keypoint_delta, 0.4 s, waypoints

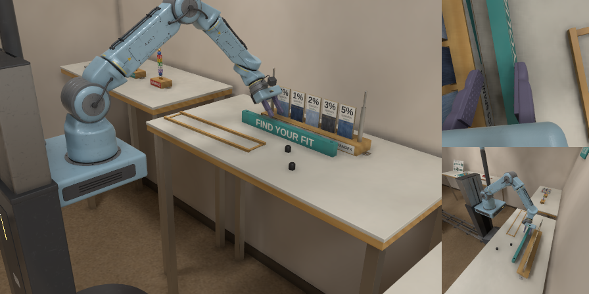R 175 536 1458, 43 76 -48, -75 1 -66, 38. Base. Camera 616, 0 41 91, 100 0 0

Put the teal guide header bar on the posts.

R502540502500501499500501499 B500500500
